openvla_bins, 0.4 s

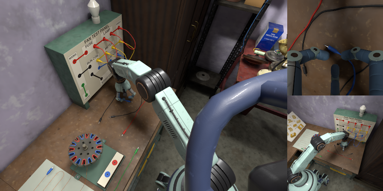R -109 16 1032, 15 69 71, -95 -9 29, 27, tips 0 -21 133, 19 11 133, -18 11 132. Base. Camera 852, 5 -63 -77

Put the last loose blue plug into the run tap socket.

128 126 129 131 129 119 48 128 128 128 128 128 128 128 128 128 128 128 128
